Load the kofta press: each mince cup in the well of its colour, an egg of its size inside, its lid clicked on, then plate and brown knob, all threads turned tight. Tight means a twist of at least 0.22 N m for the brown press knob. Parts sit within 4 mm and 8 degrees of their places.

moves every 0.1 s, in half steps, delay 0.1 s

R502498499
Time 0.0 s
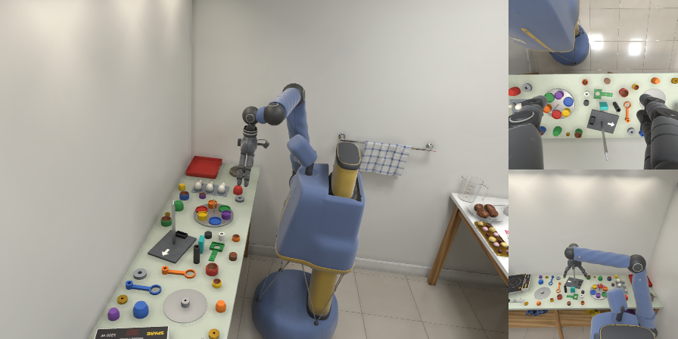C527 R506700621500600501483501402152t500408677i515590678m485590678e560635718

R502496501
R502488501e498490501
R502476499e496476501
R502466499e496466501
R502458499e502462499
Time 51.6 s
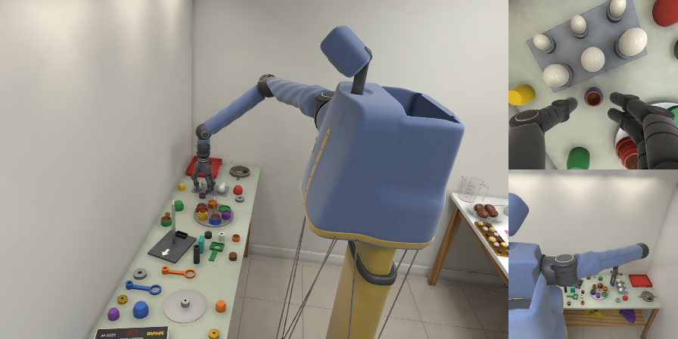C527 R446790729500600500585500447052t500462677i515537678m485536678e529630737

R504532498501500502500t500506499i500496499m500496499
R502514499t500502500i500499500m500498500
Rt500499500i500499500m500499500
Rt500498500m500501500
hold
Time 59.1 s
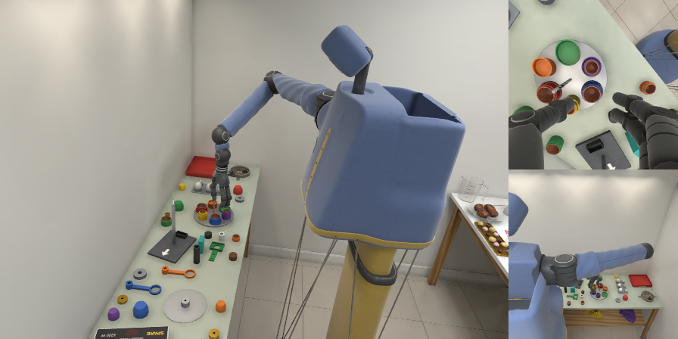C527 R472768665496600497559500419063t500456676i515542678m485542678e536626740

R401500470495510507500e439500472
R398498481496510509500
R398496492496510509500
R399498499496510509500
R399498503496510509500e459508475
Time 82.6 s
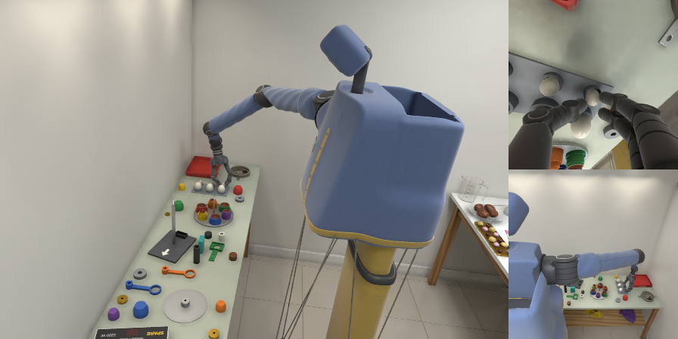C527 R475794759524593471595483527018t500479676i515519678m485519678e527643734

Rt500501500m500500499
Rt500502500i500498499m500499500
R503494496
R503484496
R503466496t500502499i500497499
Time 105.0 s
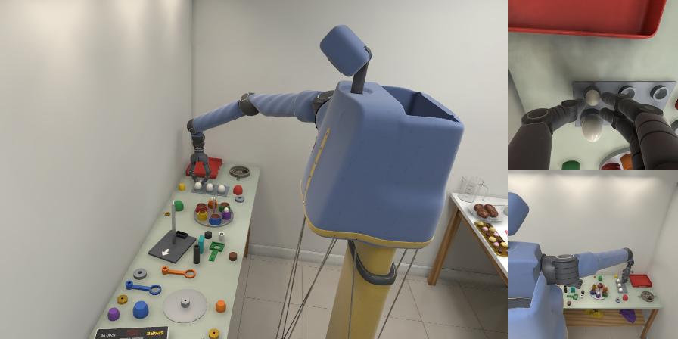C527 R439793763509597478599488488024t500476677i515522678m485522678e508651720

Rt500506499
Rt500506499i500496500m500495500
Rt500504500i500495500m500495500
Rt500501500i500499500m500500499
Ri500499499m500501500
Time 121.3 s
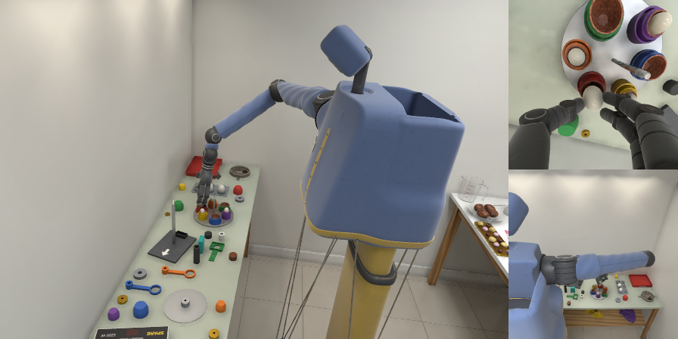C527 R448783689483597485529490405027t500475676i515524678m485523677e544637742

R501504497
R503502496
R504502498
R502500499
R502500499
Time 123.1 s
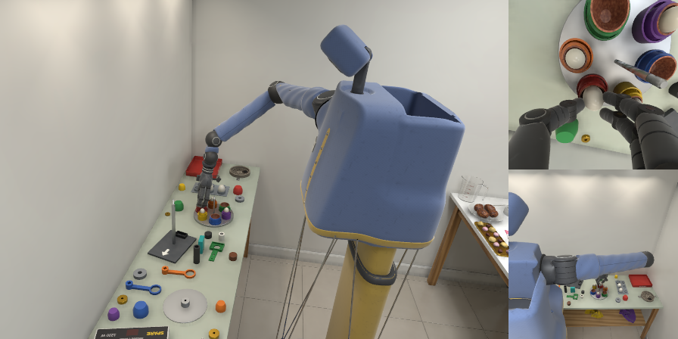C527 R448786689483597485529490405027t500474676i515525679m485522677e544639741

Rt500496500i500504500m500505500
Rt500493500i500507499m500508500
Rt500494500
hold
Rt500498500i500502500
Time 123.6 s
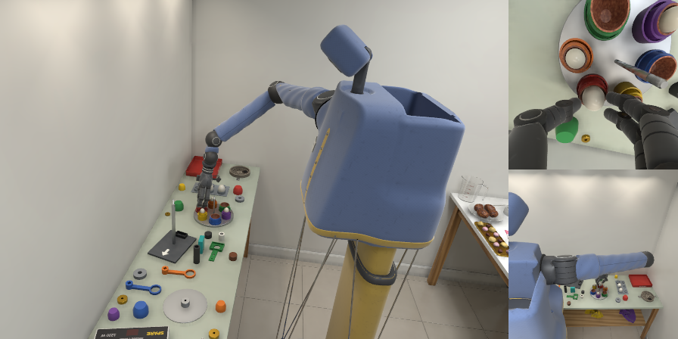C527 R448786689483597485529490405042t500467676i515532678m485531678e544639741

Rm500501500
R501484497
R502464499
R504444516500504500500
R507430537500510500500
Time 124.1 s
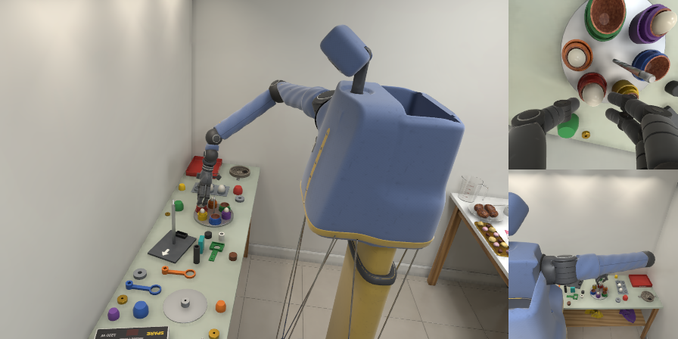C527 R448781690483597485529490405046t500465676i515534678m485533678e545637742

R509434561500514500500
R511452578499518498500
R510474588499520498500
R511490594500520500500
R511496594500522500500
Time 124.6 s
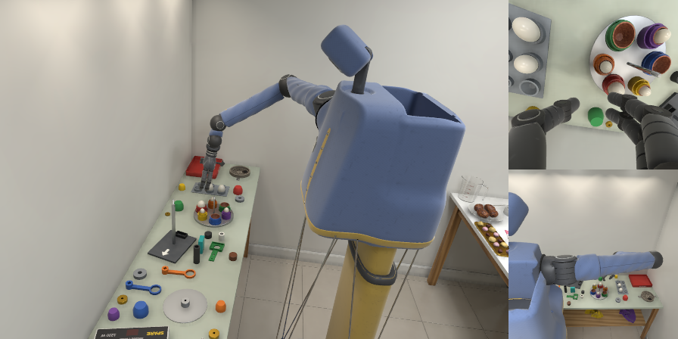C527 R450769710481597487513490401046t500465676i515534678m485533678e557630746

R513496595500522500500
R513500595500522500500
R512506594500522500500e508494502
R509512584500518500500
R508518569503516501500
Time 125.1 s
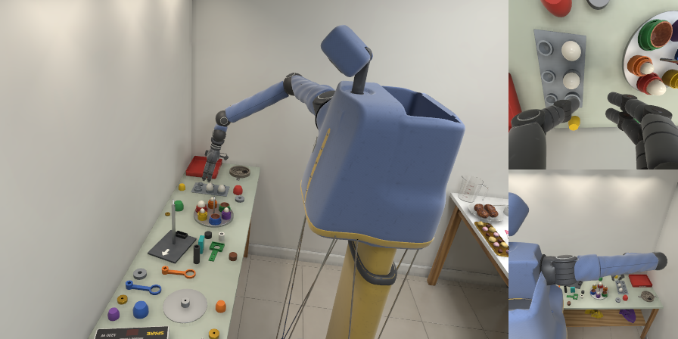C527 R453771737479597490492488401046t500465676i515534678m485533678e564628747

R508518548503512501500
R505510527500506500500
R502502512
R501498502503502501500
hold
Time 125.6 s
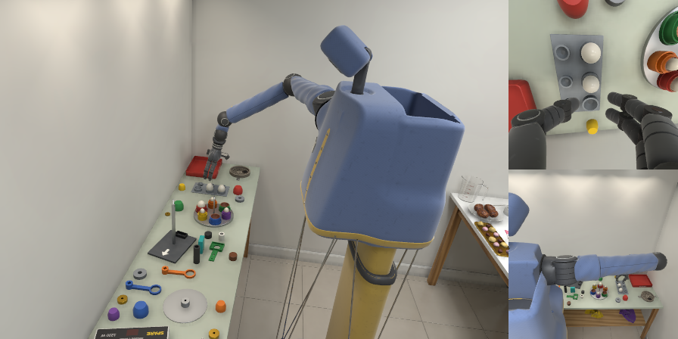C527 R454775747479597492485489402046t500465676i515534678m485533678e564629747

hold
hold
R502524499
R502552499498498501500
R504562498
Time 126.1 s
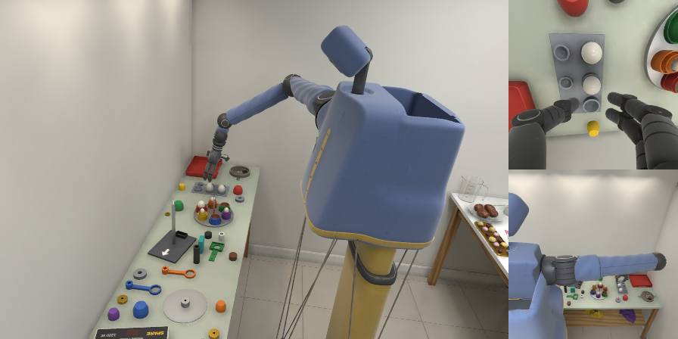C527 R454779747479597492485489402046t500465676i515534678m485533678e563630747

R504556498
R504536498
R504516500
hold
hold
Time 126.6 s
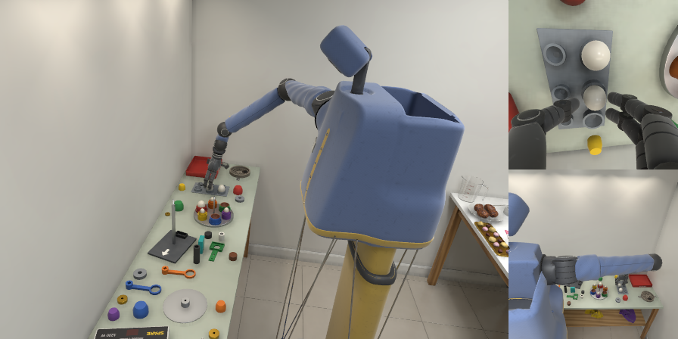C527 R454791747479597492485488402046t500465676i515534678m485533678e558635745

R501496497
hold
hold
hold
R501496497t500502500i500497500m500498500
R500496496t500503500i500498500m500499500
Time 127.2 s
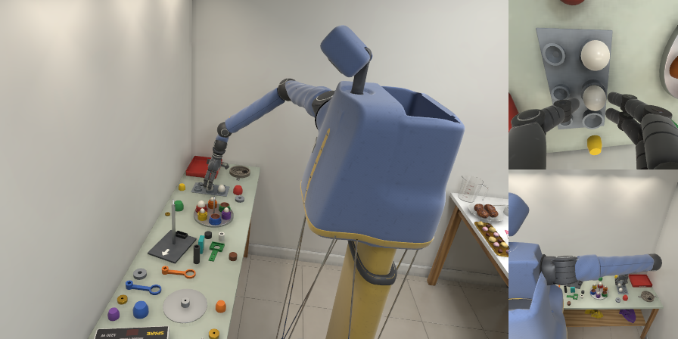C527 R454791747479597492485488402046t500465676i515534678m485533678e557635745

Rt500502500i500498500m500498500
Rt500502500i500499500
Rt500500501
hold
Rt500504500i500497500m500497500
Rt500506500i500496501m500496501
Rt500506500
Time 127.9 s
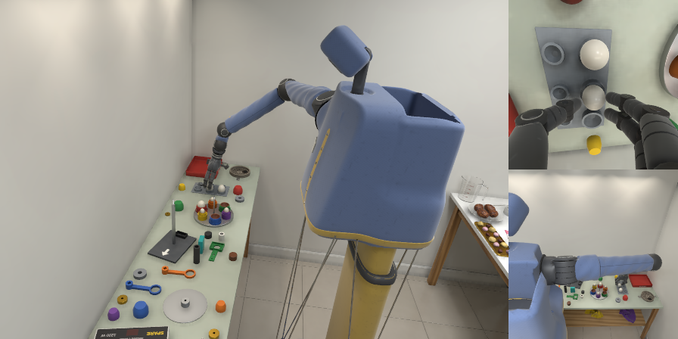C527 R454791747478597492485488402038t500470677i515530678m485530678e557635745

Ri500495500m500496500
Rt500502499i500498499m500499499
Rt500504498i500496498m500498499
Ri500497499
Rt500504499i500496499m500498500
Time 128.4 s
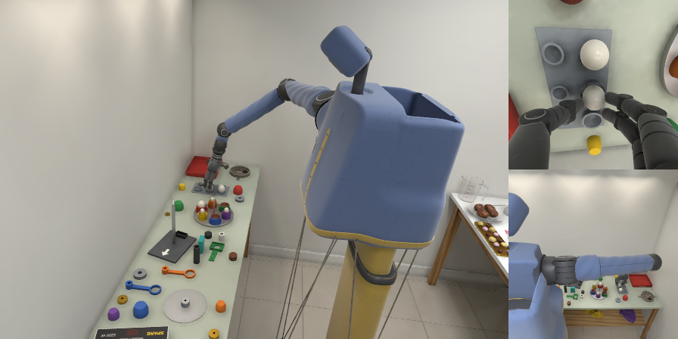C527 R454791747478597492485488402030t500474676i515528678m485526677e557635745

R503494496
R503484496
R503468496
R503442494
R504422486
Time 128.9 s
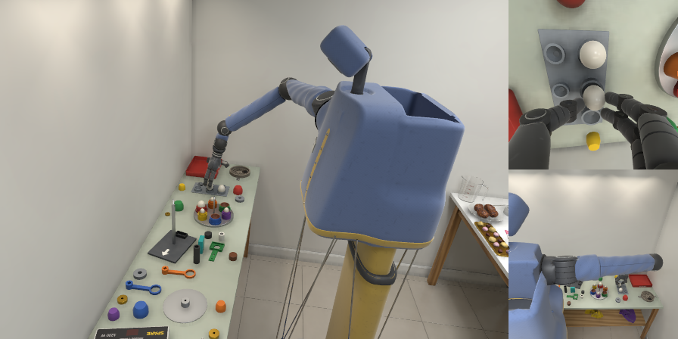C527 R454786746478597492485489402029t500475676i515528678m485524677e559634746

R509414466500502500500
R511416446500504500500
R516426430499504498500
R517436418499504498500i500495499
R518452408499504498500t500503499
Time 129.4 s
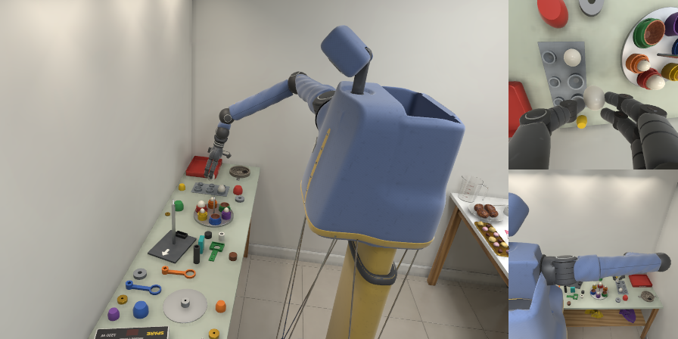C527 R456765734478597493483489402028t500475676i515527678m485524677e570626748

R518464404499504498500
R519470401500504500500
R520470400500504500500
R521470397499504498500e487496501
R520474400499504498500
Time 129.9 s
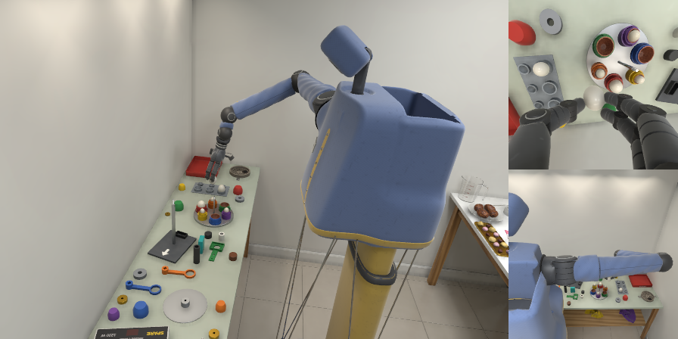C527 R462755707478597495478490403028t500475676i515527678m485524677e572624749

R518486399500504500500
R521502397499506498500
R522512399499506498500
R519522401498504501500
R517542411498504501500
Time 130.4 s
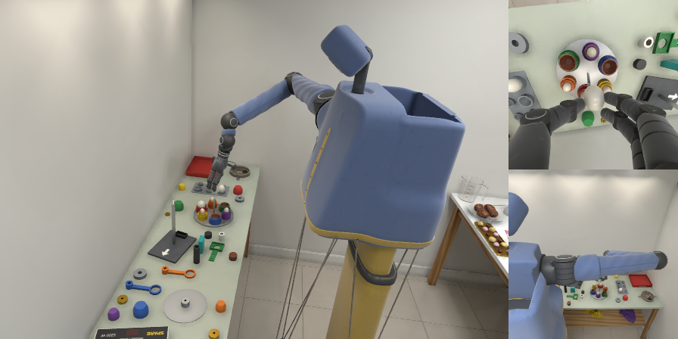C527 R467755680478597496473490404027t500475676i515526678m485524677e564627747

R516560425e448534485
R511568453e459528488
R507566476500500500500e472526490
R505548493
R504524498
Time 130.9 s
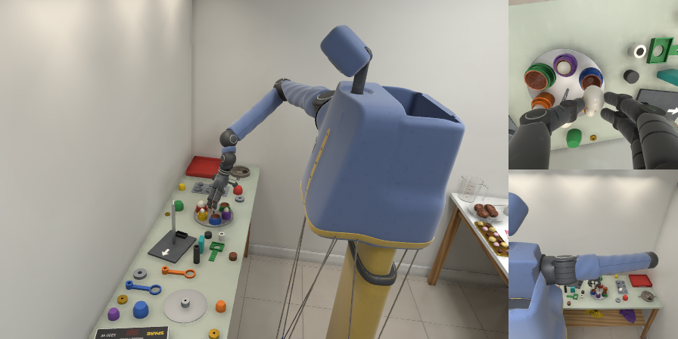C527 R470773666478597496472490405027t500475676i515526678m485524677e551636744

R504506498
hold
R501496497
hold
hold
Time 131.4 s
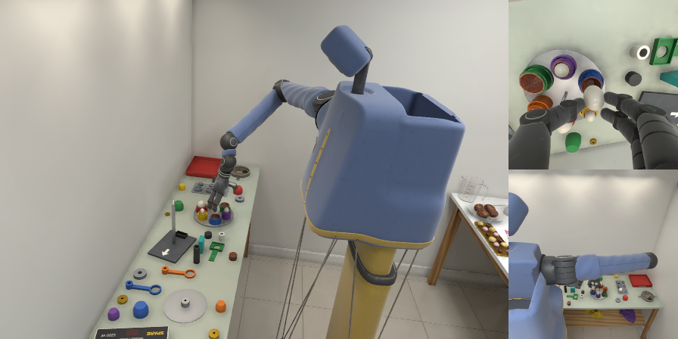C527 R470775666478597496472490405027t500475676i515526678m485524677e550637743

hold
hold
R502512499
R500526500498502501500
R500536500
R502538499
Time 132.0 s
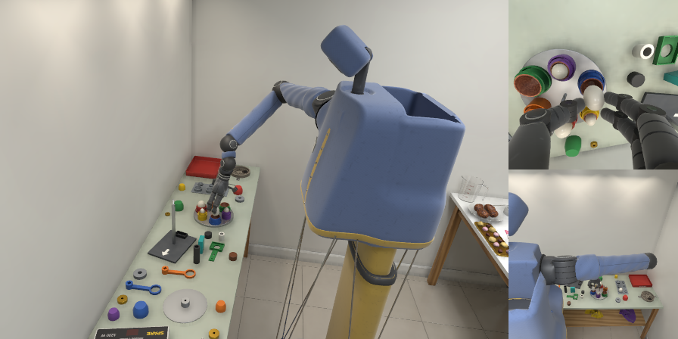C527 R469779666478597495471489405027t500475676i515526678m485524677e549638743

R504526498
R504512498
R504504498
R502502499
R502502499
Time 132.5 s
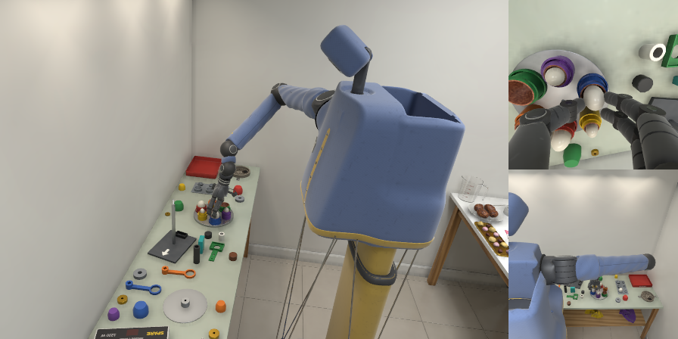C527 R470785666477597495471489405027t500475676i515526678m485524677e548641742

R501502497
hold
R501500497
hold
R504498498
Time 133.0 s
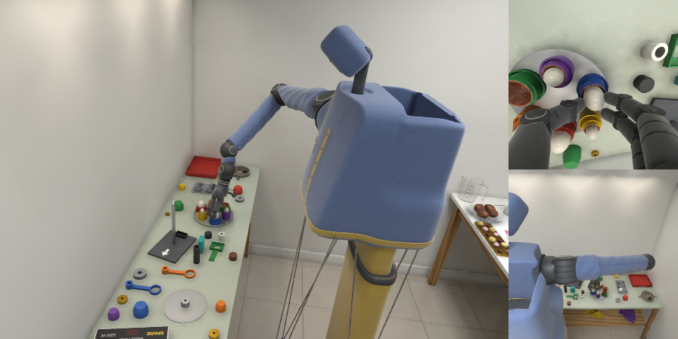C527 R469786666477597495471489405027t500475676i515526678m485524677e548642742

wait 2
Rt500502500i500497499
Rt500501500i500499500
Rt500499500i500501500m500501500
Rt500498500i500502500m500503500
Rt500496500i500503500m500504500
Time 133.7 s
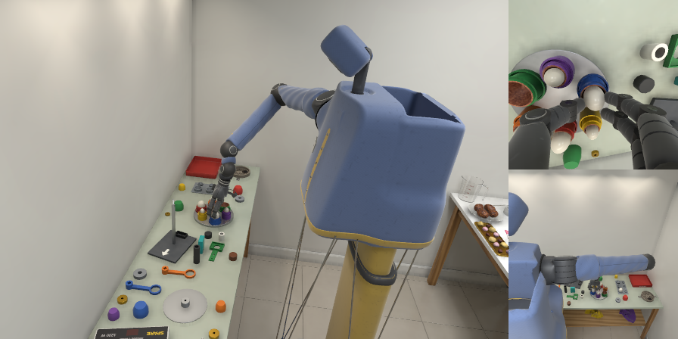C527 R469786666477597495471489405028t500475676i515527678m485524677e548642742

Rt500495500i500504500m500505500
Rt500491500i500506500m500506500
Rt500492500i500504500m500505500
Rt500495500i500502500
Rm500502501
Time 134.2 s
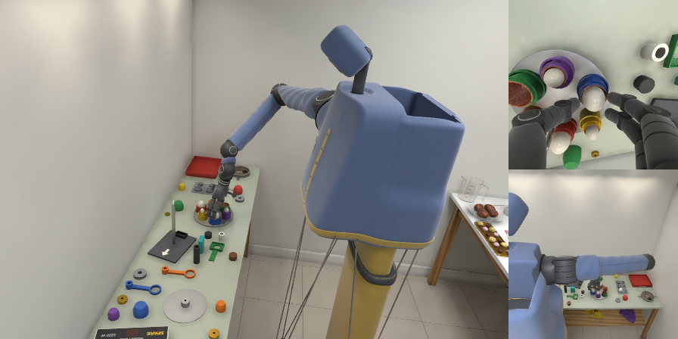C527 R470786666477597495471489405045t500465676i515533678m485532677e548642742

R501494497
R502476499
R505454502t500501500
R520436521
R536428540
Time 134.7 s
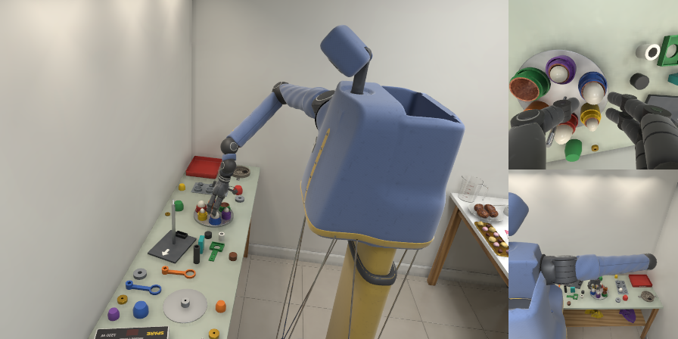C527 R470780667477597495471489405046t500465676i515533678m485533678e550640743

R544432560
R545446573
R535452584
R524460589
R511480594
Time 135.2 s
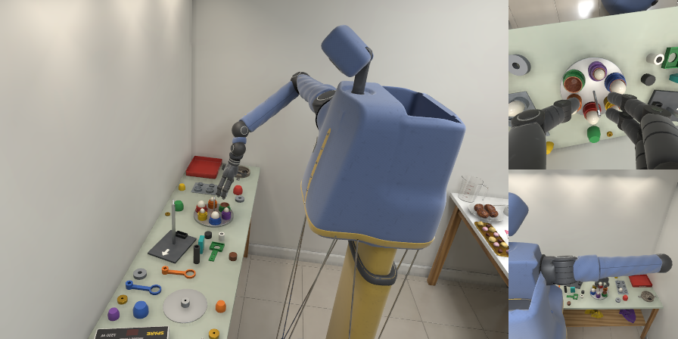C527 R481764687477597495471489405046t500465676i515533678m485533678e572626749

R497500599
R489510600
R483514598
R480514597
R479514598
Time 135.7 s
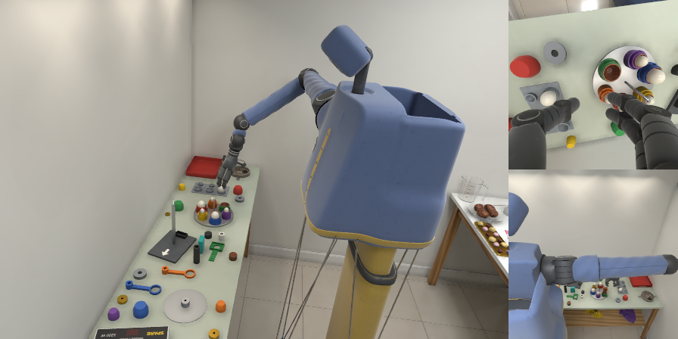C527 R478766714478597495471488405046t500465676i515533678m485533678e582621749

R479516598
R481520595
R488522582
R494522567503500501500
R499516544
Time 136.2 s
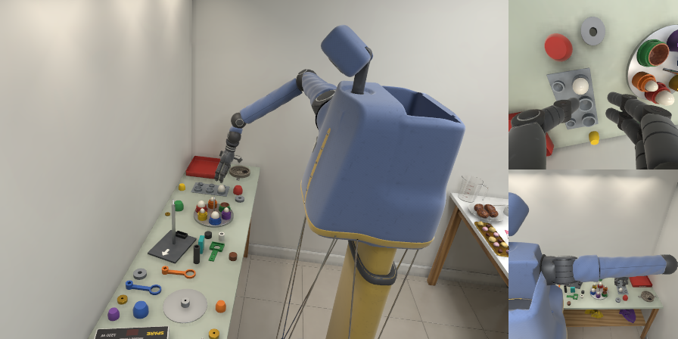C527 R473773740478597495471488405046t500465676i515533678m485533678e580622749

R502508524
R503502510
hold
hold
hold
hold
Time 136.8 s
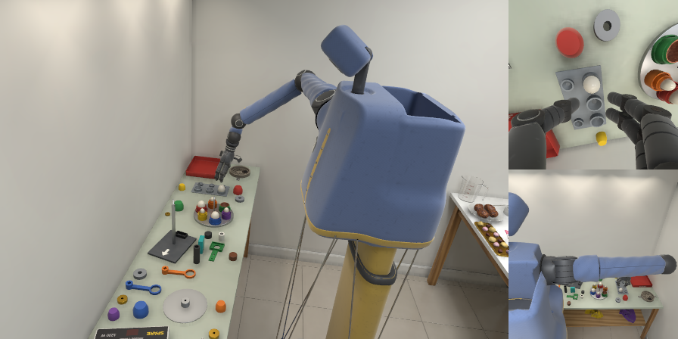C527 R472775746478597496471489405046t500465676i515533678m485533678e579623749

R501524497500498500500
R501552497
R501562497500498500500
R501556497
R501536497
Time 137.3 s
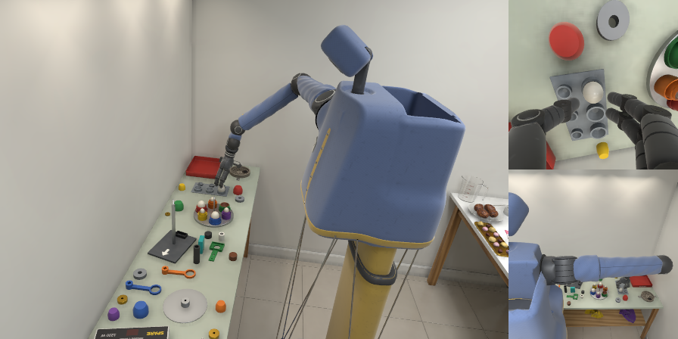C527 R472787745478597495473489404046t500465676i515533678m485533678e574628749

R504514498
R504500498
hold
hold
hold
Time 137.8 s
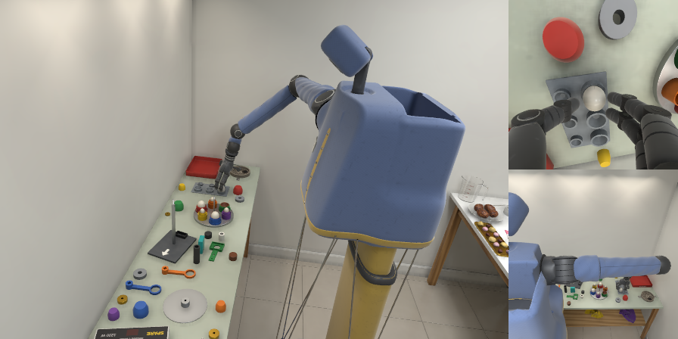C527 R472790745478597495473489404046t500465676i515533678m485533678e572630748

hold
R501498497t500501500i500499499m500498499
R500498496t500503499i500497499m500496499
Rt500501500i500499500m500499500
Rt500503500i500498500m500497500
Rt500500501i500499501m500500501
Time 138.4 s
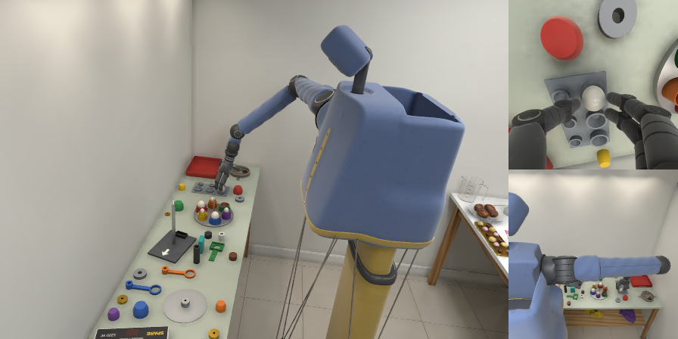C527 R472791745478597495473489404040t500468676i515531678m485530678e571630748

Rt500502500i500499500m500498500
Rt500503500i500497500m500496500
Rt500504500i500495500m500495500
Rt500504500m500495500
Rt500504500i500496500m500496500
Rt500501500i500499500m500499500
Rt500502499i500498499m500499499
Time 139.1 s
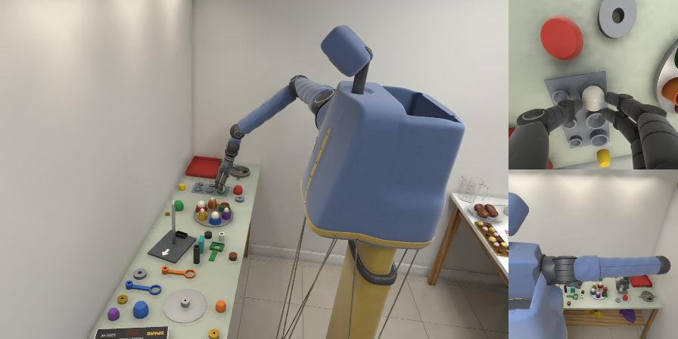C527 R472791745478597495473489404031t500472676i515527678m485525678e571630748

hold
Rt500503499i500496499m500498499
R501494497m500498500
R501484497
R504468498
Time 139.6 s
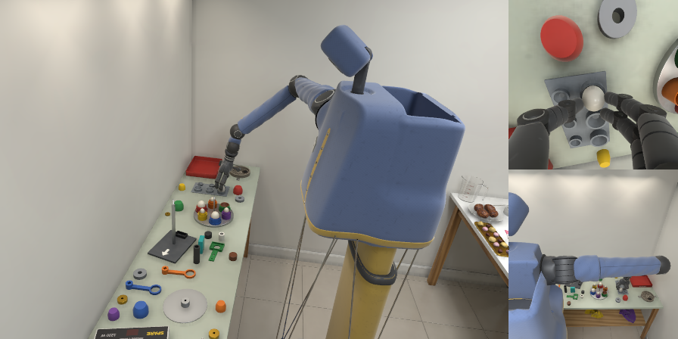C527 R472791745478597495473489404029t500473676i515527678m485523677e571630748

R504446495t500503500
R503426489
R506420469
R509420450t500503499i500496499m500499500
R510428435
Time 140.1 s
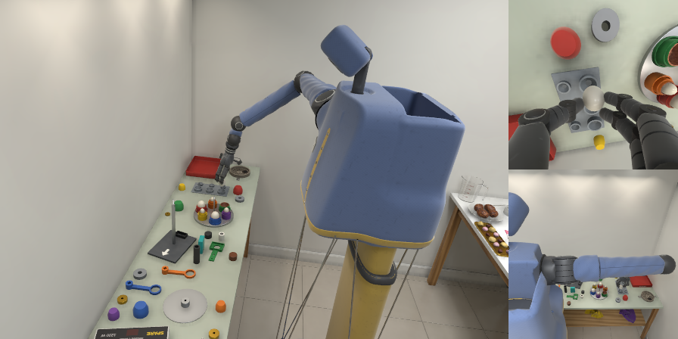C527 R473776742478597495473489404028t500474676i515526678m485522677e579624749

R511442425
R515466414499498498500
R515486407
R515496403500498500500
R516500405
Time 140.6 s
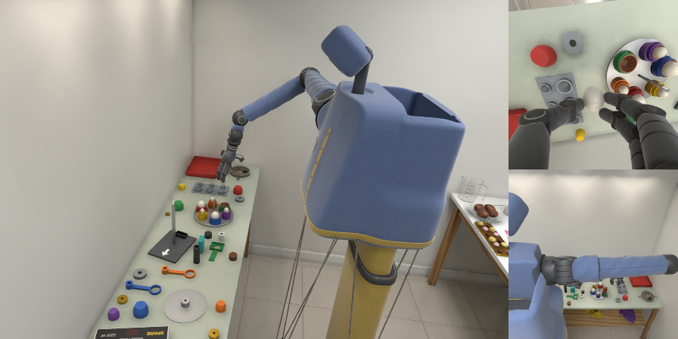C527 R476764721478597496473490404027t500474676i515526678m485521677e583620750

R516506405
R516514409497498499500
R512532434
R508548464
R504542486
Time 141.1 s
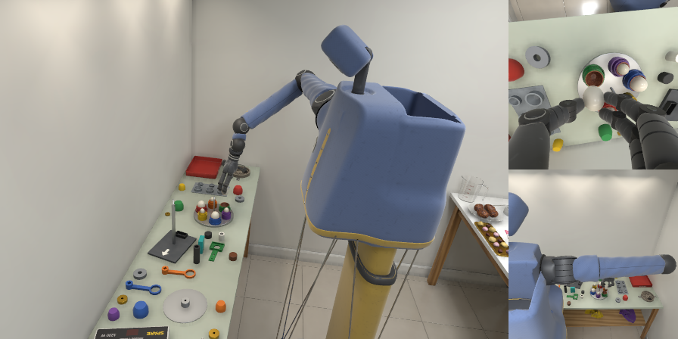C527 R480768698478597495474489404027t500474676i515526678m485521677e578624749

R504524495
R504506498
hold
hold
hold
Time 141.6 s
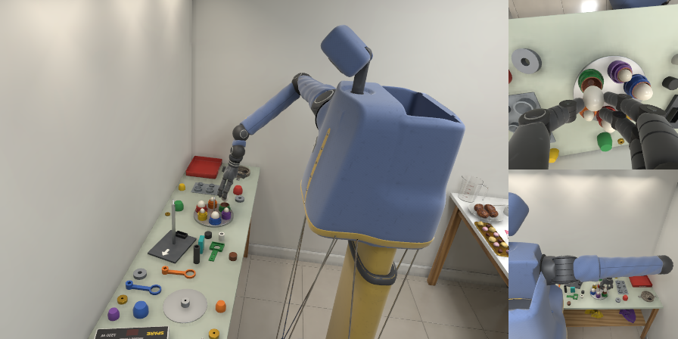C527 R480775696478597494474489404027t500474676i515526678m485521677e575627749

hold
hold
hold
R501512497501500502500
R501528497
R501536497e480514497
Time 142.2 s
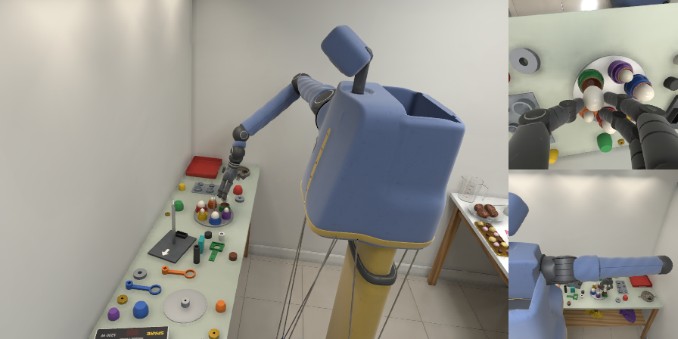C527 R480777696478597495475489404027t500474676i515526678m485521677e574628749

R502538499e480514497
R500526500e488508500
R504514498
R503504496
R504502498
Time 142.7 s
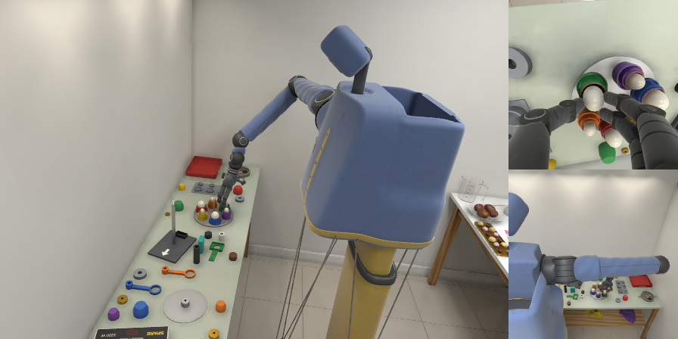C527 R480785696478597495475489404027t500474676i515526678m485521677e570631748

R502502499
hold
R501500497
R503500496
R504500498
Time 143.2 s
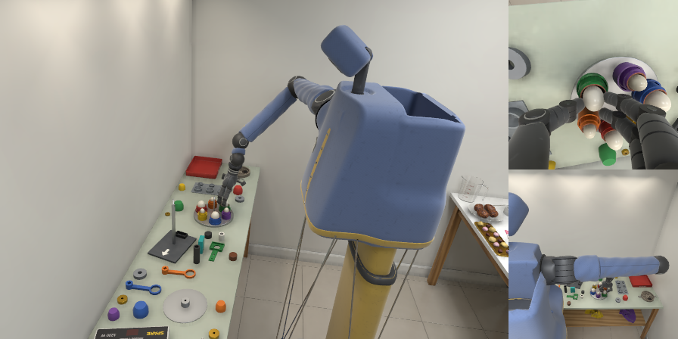C527 R480786696478597495475489404027t500474676i515526678m485521677e570632748

Ri500497500
hold
hold
Rt500501500i500498500
Rt500499500i500500499
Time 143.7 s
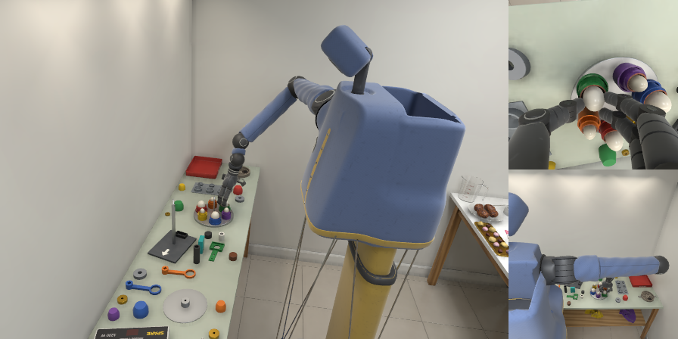C527 R480786696478597494475489404026t500475676i515526678m485521677e569632748

Rt500498500i500501499m500502500
Rt500497500i500503499m500503500
Rt500496500i500504500m500505500
Rt500491500i500508500m500511500
Rt500484501i500515501m500519501
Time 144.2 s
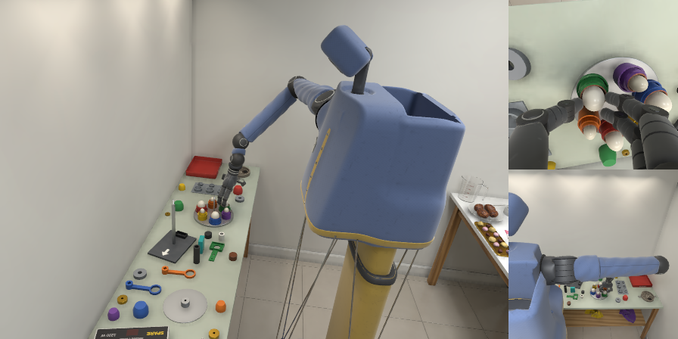C527 R480786696478597495475489404034t500471676i515530677m485525677e569632748

Ri500512501
Ri500508500
hold
Rm500502500
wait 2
Rt500499500
R502484499
